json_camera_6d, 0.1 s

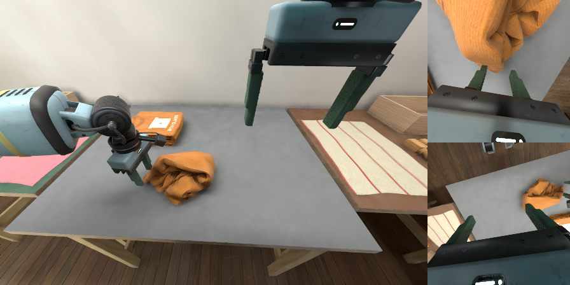R 114 -37 211, 0 75 66, -100 -4 4, 110. L -218 99 447, 1 75 66, -14 65 -75, 49. Base. Head 3 41. Camera 406, 0 -75 -66
{"right": {"position": [0.114, -0.037, 0.211], "rotation": [-0.057, 0.655, -0.754, -0.998, -0.038, 0.042], "gripper": 0.110}, "left": {"position": [-0.218, 0.099, 0.447], "rotation": [0.990, 0.085, -0.112, -0.140, 0.650, -0.747], "gripper": 0.049}, "base": [0.000, 0.000, 0.000], "head": [0.055, 0.716]}

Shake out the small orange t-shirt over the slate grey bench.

{"right": {"position": [0.114, -0.037, 0.211], "rotation": [-0.057, 0.655, -0.754, -0.998, -0.038, 0.042], "gripper": 0.110}, "left": {"position": [-0.217, 0.111, 0.454], "rotation": [0.995, 0.058, -0.080, -0.098, 0.653, -0.751], "gripper": 0.049}, "base": [0.000, 0.000, 0.000], "head": [0.055, 0.716]}
